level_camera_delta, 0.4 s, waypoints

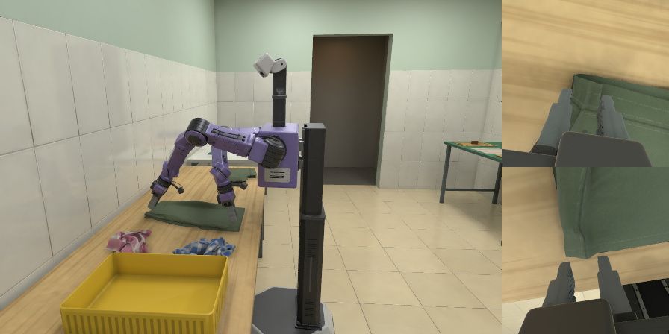R -78 553 1325, 26 96 -2, 8 0 100, 28. L -481 549 1472, -50 86 4, 7 0 100, 30. Base. Camera 616, 0 24 97, 100 1 0

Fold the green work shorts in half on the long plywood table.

R500521500500500500500 L485522502499500500500 B500500500
